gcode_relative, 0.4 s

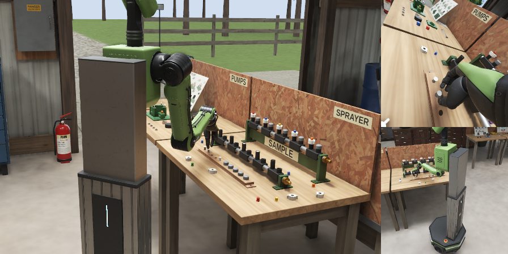R 574 -119 57, 0 0 -100, 99 11 0, 20, tips 15 29 124, 24 65 125, 6 65 125, -10 40 66. Base. Camera -1433 -888 743, 88 39 -27, 40 -91 2

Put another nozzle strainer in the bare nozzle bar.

G91 G1 X2.3 Y3.5 Z-5.1 A0.2 B0.0 C0.4 S20.5
